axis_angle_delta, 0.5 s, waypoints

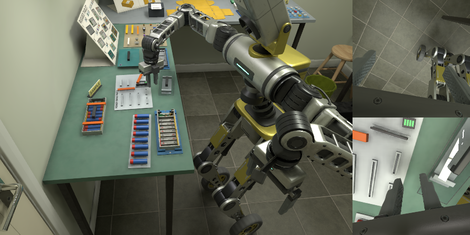R 333 -366 883, 0 0 -100, -97 -25 0, 28. L 300 400 1060, 0 0 -100, 6 -100 0, 110. Base. Camera 658 625 1623, -31 -66 -68, -92 40 2

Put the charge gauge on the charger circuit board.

right position: 0.5 -8.2 -0.5; rotation: -0.02 -0.01 -1.00 21.6
left position: 0.0 0.0 0.0
base: 0.0 0.0 0.0
